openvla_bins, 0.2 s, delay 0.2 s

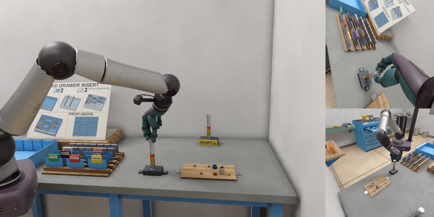R -42 110 1046, 5 98 22, -51 -16 84, 16, tips 15 32 125, 24 62 125, 6 62 126, -10 40 66, -22 39 59. Base. Camera 473, -4 -98 -21

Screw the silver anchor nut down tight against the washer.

128 127 128 131 206 145 0 130 138 123 127 123 126 128 122 125 128 128 127 128 128 127 128 128 128
